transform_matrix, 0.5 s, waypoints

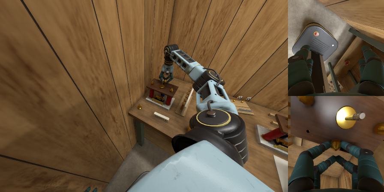R 460 -590 934, 0 1 -100, 81 59 0, 18, tips 19 -17 130, 19 17 131, -19 5 127, -19 -6 127. L 240 171 709, 11 -37 -92, 67 -65 34, 112, tips 19 66 131, 19 -66 131, -19 -66 131, -19 66 131. Base. Head -42 45. Camera 113 -56 1375, 53 -47 -71, -67 -74 0
right matrix: -0.591 0.807 0.000 0.460 0.806 0.591 0.006 -0.590 0.005 0.003 -1.000 0.934; gripper: 0.018; thumb: 0.019 -0.017 0.130; index: 0.019 0.017 0.131; middle: -0.019 0.005 0.127; ring: -0.019 -0.006 0.127
left matrix: 0.731 0.674 0.108 0.240 0.658 -0.654 -0.374 0.171 -0.181 0.345 -0.921 0.709; gripper: 0.112; thumb: 0.019 0.066 0.131; index: 0.019 -0.066 0.131; middle: -0.019 -0.066 0.131; ring: -0.019 0.066 0.131
base: 0.000 0.000 0.000
head: -0.731 0.784

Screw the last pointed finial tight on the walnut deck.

right matrix: -0.106 0.994 0.000 0.450 0.994 0.106 0.005 -0.594 0.005 0.001 -1.000 0.934; gripper: 0.004; thumb: 0.019 -0.004 0.125; index: 0.019 -0.006 0.121; middle: -0.019 -0.006 0.121; ring: -0.019 0.006 0.121
left matrix: 0.731 0.673 0.109 0.239 0.658 -0.654 -0.372 0.171 -0.179 0.344 -0.922 0.709
